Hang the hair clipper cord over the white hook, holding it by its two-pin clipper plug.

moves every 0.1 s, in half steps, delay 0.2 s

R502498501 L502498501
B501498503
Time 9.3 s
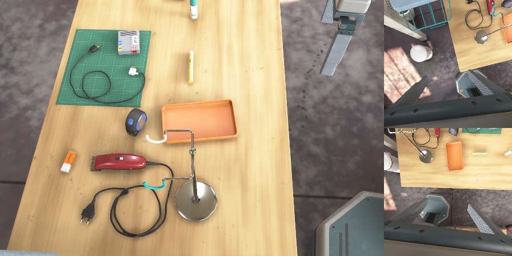C560 R563655384500600500517500599128e630610431 L519658254500600500517500599128e590618216

B505492512
B511483524
B517474537
B523466548
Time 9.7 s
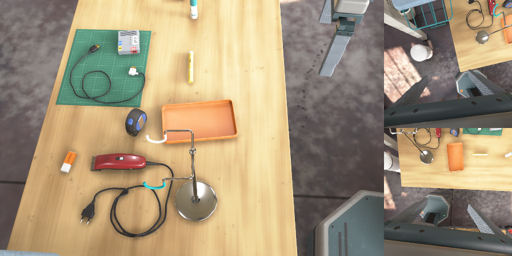C560 R560654383500600500514500599128e625610433 L520658252500600500514500599128e592618217

B527460558
B531455566
B535451573
B538448578
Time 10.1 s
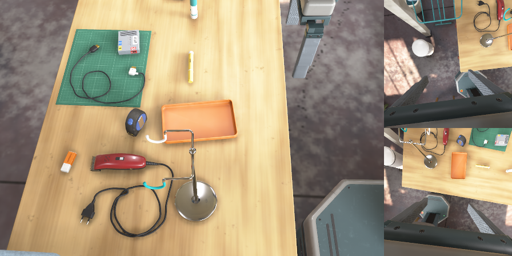C560 R542655382500600500498500600128e599611441 L524658246500600500498500600128e601618222

B539446581
B539446581
B538447580
B536449576
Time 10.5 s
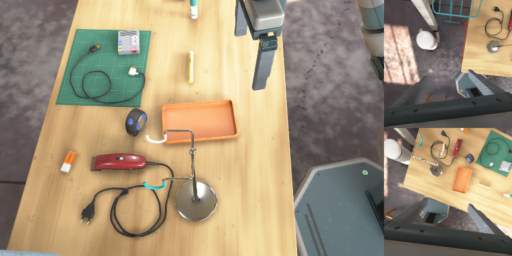C560 R518655374500600500475500597128e559611444 L531658237500600500475500597128e611618232

R504498500 B534452571
B530457563
B526463555
B520470544
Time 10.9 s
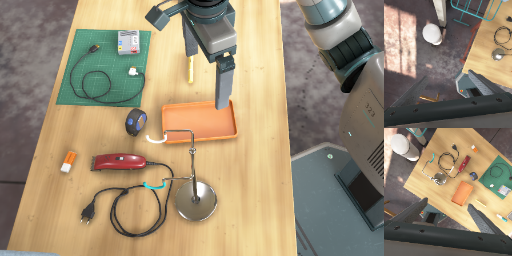C560 R498655362500600500456500590128e525610439 L539658231500600500456500590128e619618242

B515478533
B509486520
L506498500
hold
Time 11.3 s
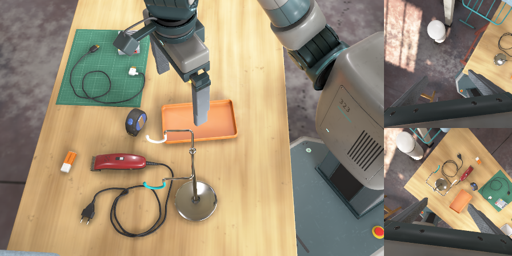C560 R490655355500600500447500585128e508610434 L544658228500600500447500585128e622618248

hold
hold
hold
hold
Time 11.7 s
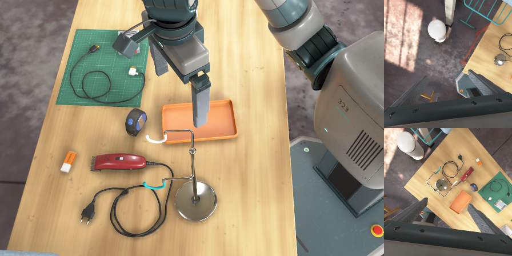C560 R490654354500600500446500584128e508610434 L544658228500600500446500584128e622618248

hold
hold
R499500502500502500495
R484504498500510500500
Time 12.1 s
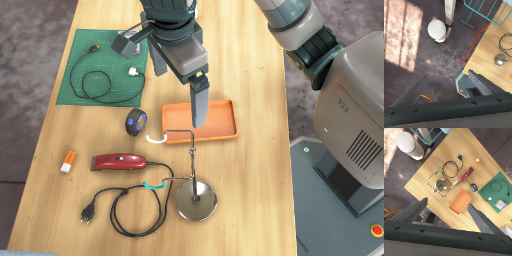C560 R490655354500600500447500585128e508610434 L544658228500600500447500584128e622618248

R464508492500520500492
R441512485500534500500
R426516481500542500492e484508464
R418520480500548500500e485510457
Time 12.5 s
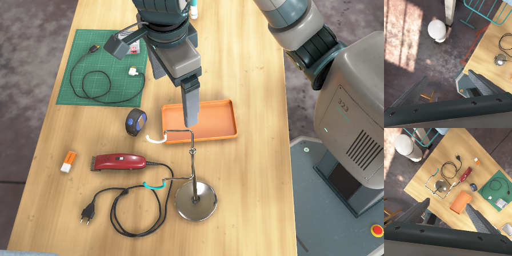C560 R485656353500600500455500589115e506611432 L544658228500600500447500584128e622618248

R414520478499548502492e484510455
R414520478499550502500e481514451
R413520480499550502492e478516448
R414522478499550502500e477520444
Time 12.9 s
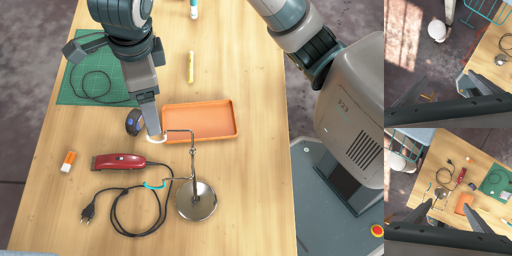C560 R471659349501600500480500598099e504613425 L544658228500600500447500584128e622618248

R416522479499548502491e470528445
R420526479499548502500
R424528480499550502492
R428534482501550503500e463540448
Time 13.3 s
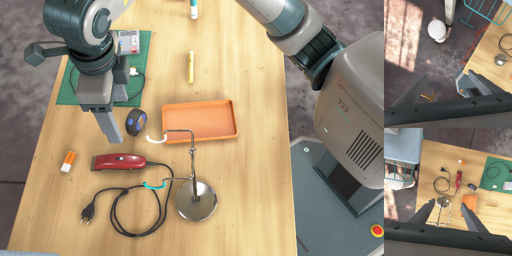C560 R457663346501600500508500600082e499617417 L544658228500600500447500584128e622618248

R432538481501550503492e462544450
R437542481499548502500
R440548483499550502500
R447550483499550502500
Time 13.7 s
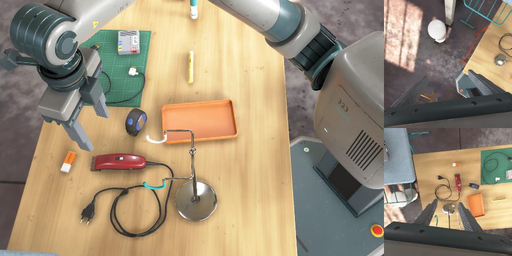C560 R445669342500600500536499593066e494623409 L544658228500600500447500584128e622618248

R452554485500550500500e468546466
R457560485500548500500e463552474
R461566484499548502500e465550480
R465570486499548502500e468546483
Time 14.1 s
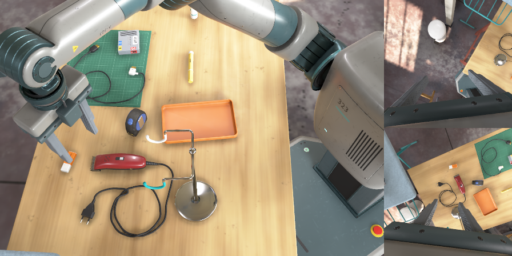C560 R437678340501600500561499579066e489629404 L544658228500600500447500584128e622618248

R471572486499550502500e468548487
R477576487500550500500
R482582486500550500500e471548493
R486586488500548500500e468550498
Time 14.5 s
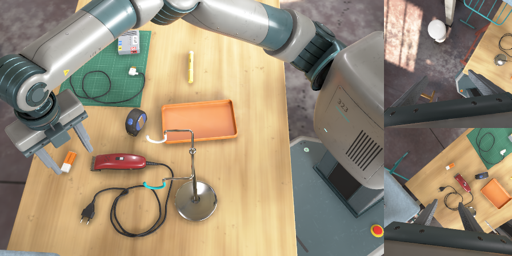C560 R431690337500600500581500559066e484636403 L544658228500600500447500584128e622618248

R487588488499548502500
R487590488499550502500
R490588487499550502500e472552495
R490590487500550500500
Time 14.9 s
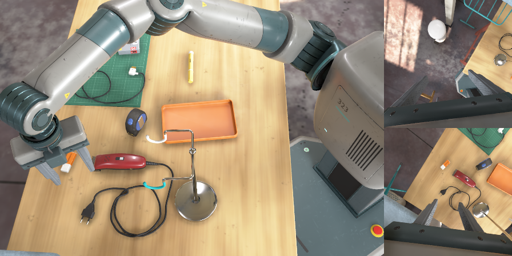C560 R428704335500600500594500535066e479643403 L544658228500600500447500584128e623618248

R490590487498548499500
R487590488498548499500
R489588489497548501500
R489588489499550502500e478556485
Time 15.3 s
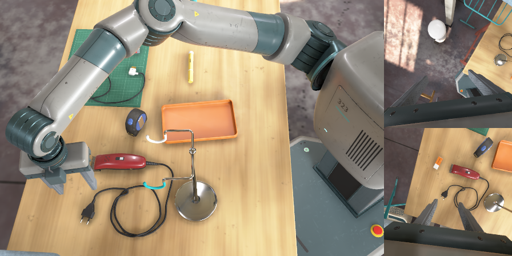C560 R426720332501600500600499507066e475651402 L544658228500600500447500584128e623618248

R489586489499548502500
R491574490500540500500
R492556493500532500500
R497532497
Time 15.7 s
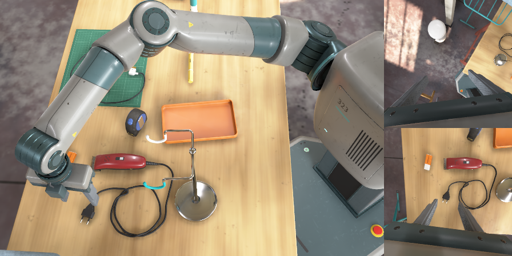C560 R424734330500600500598500480066e472659401 L544658228500600500447500584128e623618248

hold
hold
hold
hold
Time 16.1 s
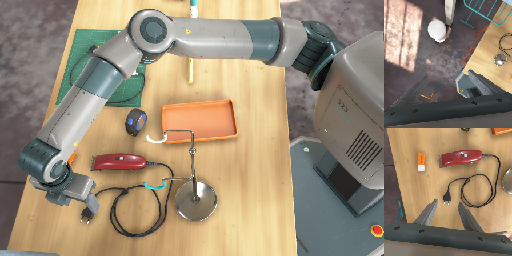C560 R424738330500600500596500472066e472661399 L544658228500600500447500585128e623618248

R502498501
hold
R504496501
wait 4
R501520503
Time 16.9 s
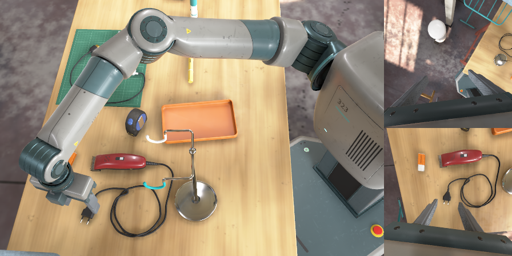C560 R424738330500600500596500472066e472661400 L544658228500600500447500584128e623618248

R500544504
R500566504500502500500
R500570504
R500564504
R501552503
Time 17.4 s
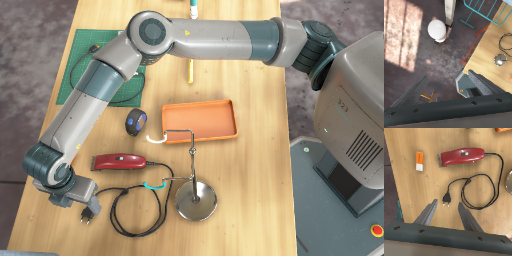C560 R424745330500600500596500472066e470665400 L544658228500600500447500584128e623618248

R501544503
R502538501
R502526501
hold
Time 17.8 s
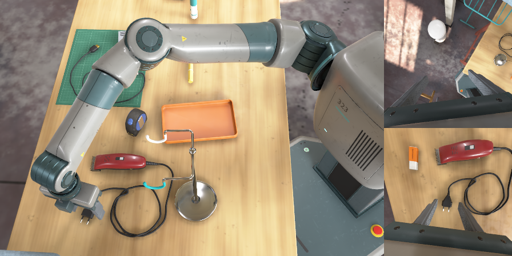C560 R424754330500600500596500471066e469669400 L544658228500600500447500584128e623618248

hold
R501498503499500502460
R501498503499500502460
R499498502500500500460
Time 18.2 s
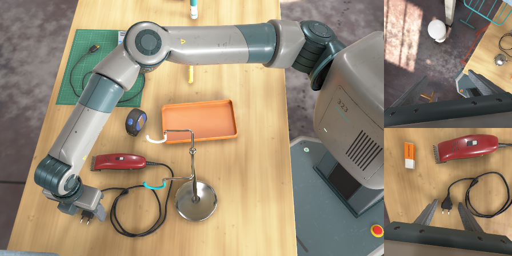C560 R424757330500600500596500471066e469670400 L544658228500600500447500584128e623618248

R502498501500500500485
hold
R502498501
hold
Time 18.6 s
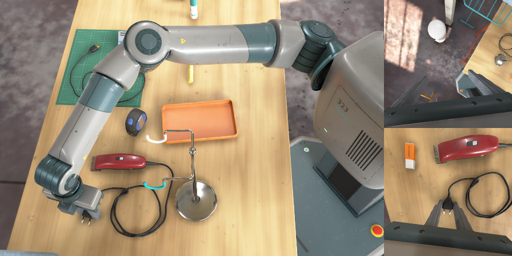C560 R424757330500600500596500471034e469670400 L544658228500600500447500584128e623618248

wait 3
R501470503
R501440503
R502406505498504499500e513456501
R506390511500510500500
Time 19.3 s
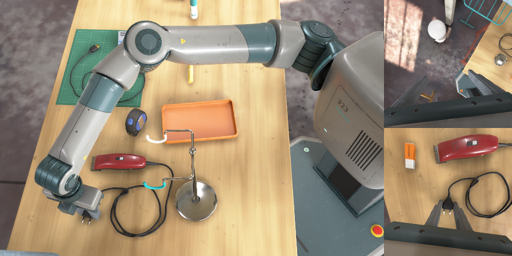C560 R424755330500600500596500471034e469668400 L544658228500600500447500584128e623618248

R511376522500518500500
R514368529500526500500
R517360537501532498500
R517358539501534498500
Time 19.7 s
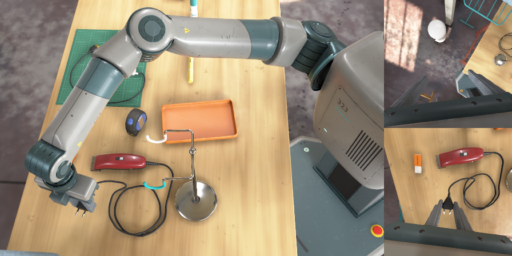C560 R424738332500600500594500465034e472658404 L544658228500600500447500584128e623618248

R519358540501536498500e529432518
R519358540500536500500e530432516
R519358540500536500500e534434512
R519358540500534500500e534440507
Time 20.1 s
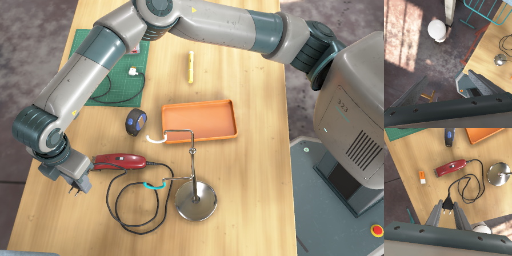C560 R427715338500600500585500448034e477646409 L544658228500600500447500584128e622618248

R520358540501536498500e536444502
R524360542503538499500
R533364546503540499500
R547372549502544501500
